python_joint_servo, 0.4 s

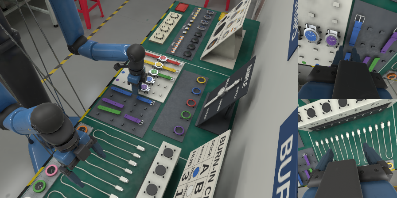R joints 2 10 122 0 -110 0, 527 -227 191, 38 -1 -92, -2 -100 0, 94. L joints 1 -1 111 0 -110 6, 420 224 48, 0 1 -100, 13 -99 -1, 27. Torso joints 702. Camera 796 -383 858, -29 56 -78, 88 48 2
right.servo_j([0.028, 0.182, 2.131, 0.006, -1.918, -0.008])
right.gripper.move(0.094)
left.servo_j([0.021, -0.020, 1.943, -0.006, -1.925, 0.105])
left.gripper.move(0.027)
torso.move(0.702)

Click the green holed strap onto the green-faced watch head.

left.servo_j([-0.265, -0.052, 1.973, 0.005, -1.927, 0.420])
